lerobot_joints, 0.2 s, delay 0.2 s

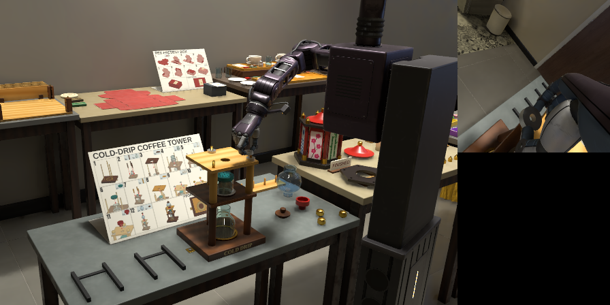R joints 90 21 -109 121 70 -38 17, 333 99 321, 0 -1 -100, -2 100 -1, 12, tips 15 21 91, 14 55 92, 5 37 53, -8 34 48, -18 34 43. Torso joints 793. Base. Camera -463 1128 777, 61 -72 -33, -76 -65 3
{"j1.pos": 90.3, "j2.pos": 20.6, "j3.pos": -108.8, "j4.pos": 121.0, "j5.pos": 69.8, "j6.pos": -38.4, "j7.pos": 16.9, "grip.pos": 15, "thumb_x.pos": 15.0, "thumb_y.pos": 21.2, "thumb_z.pos": 90.9, "index_x.pos": 14.4, "index_y.pos": 55.2, "index_z.pos": 91.7, "middle_x.pos": 5.2, "middle_y.pos": 37.3, "middle_z.pos": 53.1, "ring_x.pos": -8.1, "ring_y.pos": 34.1, "ring_z.pos": 47.9, "little_x.pos": -17.9, "little_y.pos": 34.4, "little_z.pos": 43.5, "t1.pos": 793.3, "forward.pos": 0.0, "left.pos": 0.0, "turn_left.pos": 0.0}

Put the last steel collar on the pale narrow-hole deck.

{"j1.pos": 88.1, "j2.pos": 9.2, "j3.pos": -101.9, "j4.pos": 105.8, "j5.pos": 61.3, "j6.pos": -48.0, "j7.pos": 40.5, "grip.pos": 0, "thumb_x.pos": 14.0, "thumb_y.pos": 26.2, "thumb_z.pos": 88.9, "index_x.pos": 15.5, "index_y.pos": 47.0, "index_z.pos": 88.3, "middle_x.pos": 5.2, "middle_y.pos": 37.4, "middle_z.pos": 53.1, "ring_x.pos": -8.2, "ring_y.pos": 34.2, "ring_z.pos": 47.7, "little_x.pos": -18.0, "little_y.pos": 35.4, "little_z.pos": 42.5, "t1.pos": 794.4, "forward.pos": 0.0, "left.pos": 0.0, "turn_left.pos": 0.0}
